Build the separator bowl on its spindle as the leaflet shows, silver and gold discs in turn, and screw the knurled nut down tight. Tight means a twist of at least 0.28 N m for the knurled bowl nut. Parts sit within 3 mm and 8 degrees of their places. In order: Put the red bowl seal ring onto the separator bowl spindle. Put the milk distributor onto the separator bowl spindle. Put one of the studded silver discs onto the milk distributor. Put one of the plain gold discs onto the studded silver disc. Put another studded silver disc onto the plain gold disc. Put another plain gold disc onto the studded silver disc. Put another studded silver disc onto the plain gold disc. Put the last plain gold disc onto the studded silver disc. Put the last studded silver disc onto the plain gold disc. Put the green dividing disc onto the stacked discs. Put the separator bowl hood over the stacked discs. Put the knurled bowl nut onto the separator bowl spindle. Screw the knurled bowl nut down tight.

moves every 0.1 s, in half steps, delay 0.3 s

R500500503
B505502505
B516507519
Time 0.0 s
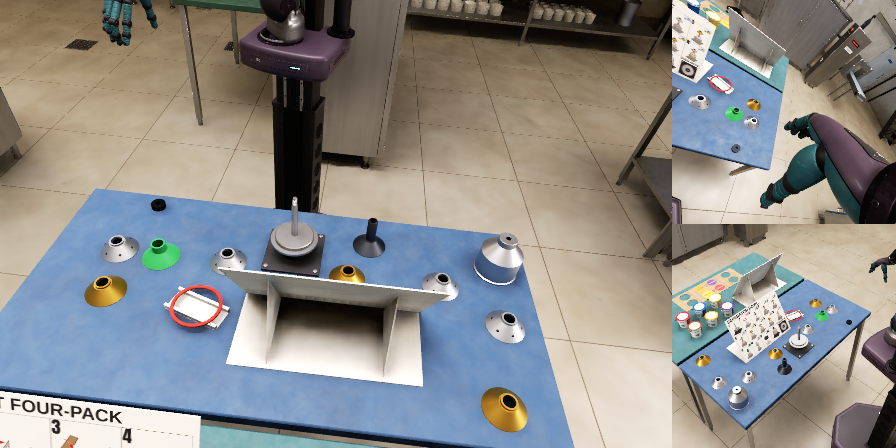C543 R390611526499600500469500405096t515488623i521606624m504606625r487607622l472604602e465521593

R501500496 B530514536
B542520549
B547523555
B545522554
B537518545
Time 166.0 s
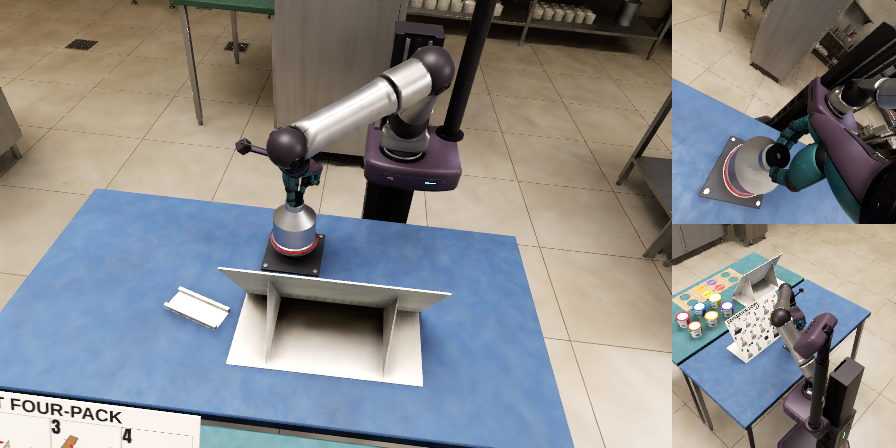C543 R489674457500600500531500595033t516522625i524571626m506570625r490543556l478542551e556602476

Rt501514497i498490498m500494498
Rt501516497m500493498
Rt501515497
R502494501t502513497i499491498m500494498
Rt501511497i499492498m500495498
Rt501510498i499493499m500496499
Rt501509498i499494499
Ri499492498
hold
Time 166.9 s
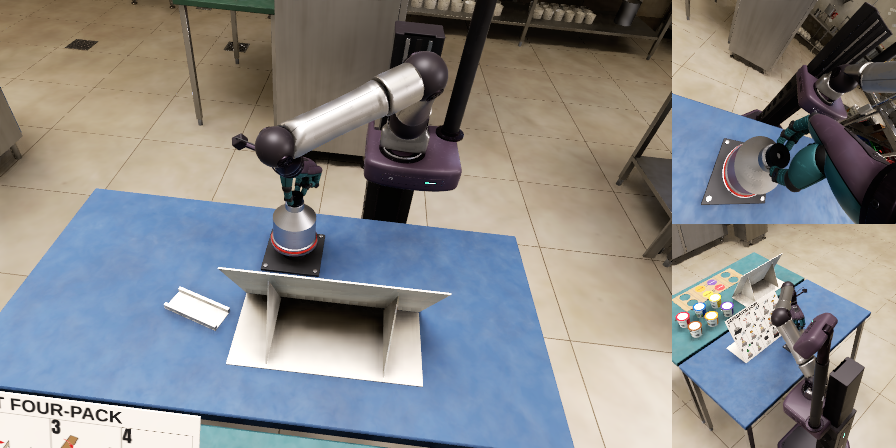C543 R489674457500600501541499591033t516522624i524571626m506570625r490543556l478542551e554603475

Rt500506499i499495499m500497499
R500494503499496502500t500502500i500499500m500499500
R500494503499482502500t500499500i500502500m500501500
R500496503500444500500t500497500i500503500m500504500
R500498503500406500500t500495500i500506500m500505500e545458540
R500500503500380500500m500505500r500499502l500500503
R500500503500370500500i500502500r500498506l501498505
R500500503502366501500r500499504l501497504
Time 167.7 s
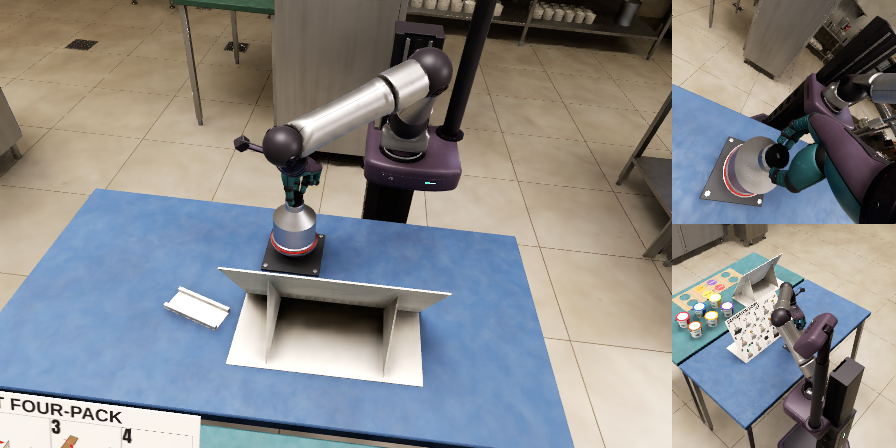C543 R489674457500600500523500597039t516520624i524574626m506573625r490543556l478542551e556602476

R500500503502366501500t499500500r500498506l500498504
R500500503502366501500r500499505l500499504
R502500501500366500500l500500503
R502502501500366500500r500500502
R502502501499368502500
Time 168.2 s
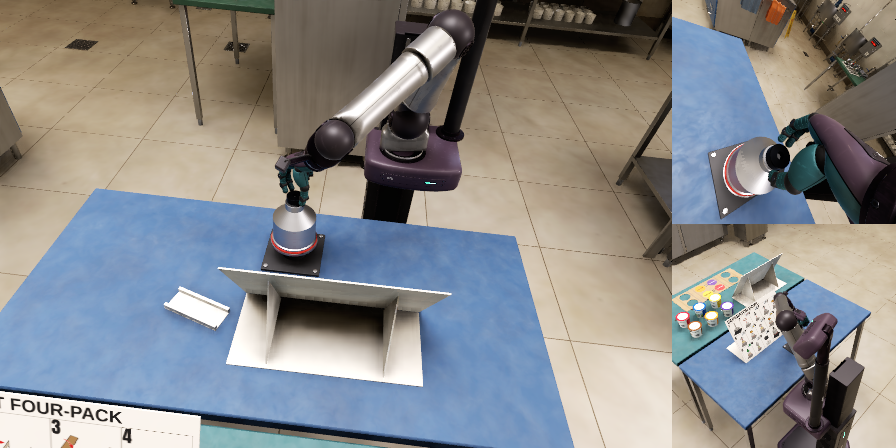C543 R489674458500600500432500574045t515516625i524577626m506577625r490541563l478539557e567588494

R502502501499378502500
R502500501499390502500
R500500503499404502500
R500500503499420502500
R498498503497432500500e484498533
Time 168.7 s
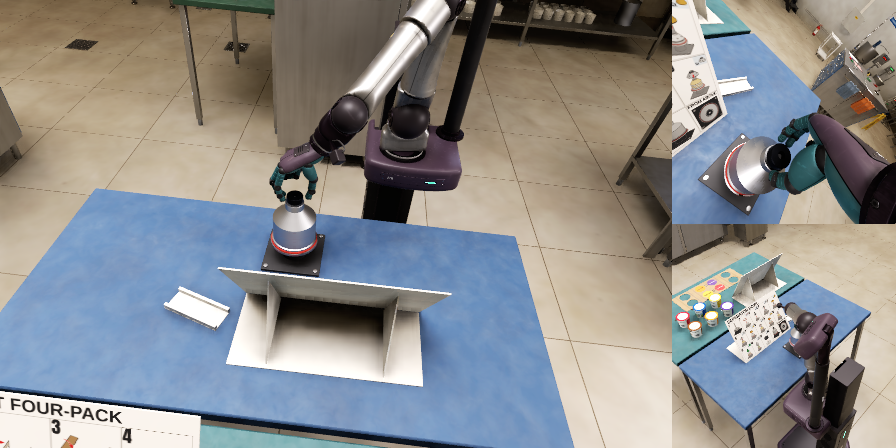C543 R489674457501600501402501478045t515517625i524577626m506577625r490540566l478539559e565577524

R499498502497440500500
R498498503497442500500
R499498502499442502500e482500507
R499498502499440502500
R499498502500438500500e470502500
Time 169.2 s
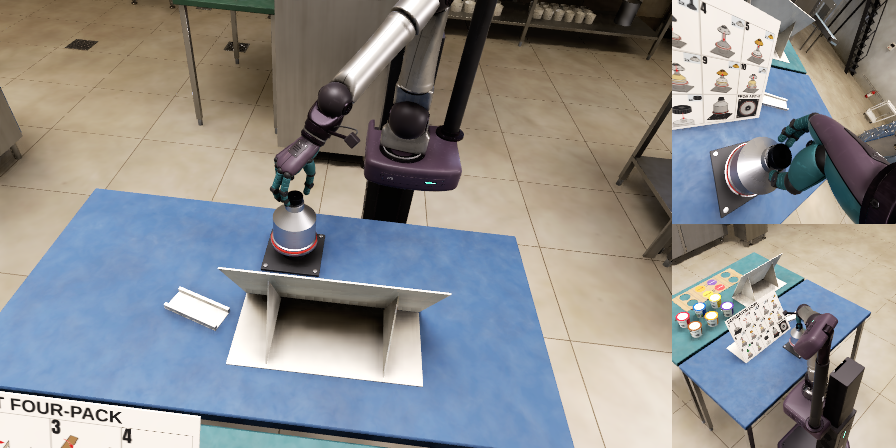C543 R489674457501600500424501435045t515517625i524577626m506577625r490540566l478539559e562577531

R500498500500436500500
R498498499497426500500
R500498500497406500500
R500498500497388500500
R500498500500376500500
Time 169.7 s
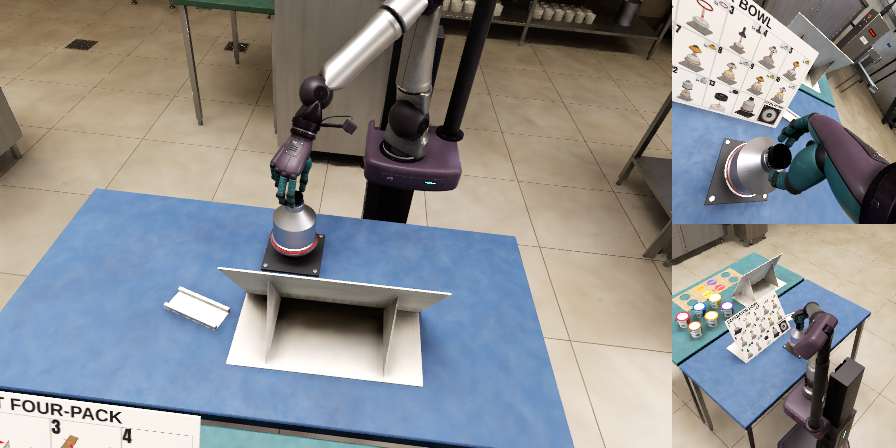C543 R489674458500600501460501408045t515517625i524577626m506577625r490540566l478539559e557577531

R499500502500370500500e395532460
R499502502501368498500
R499502504501366498500
R499500504501366498500
R499500504501366498500
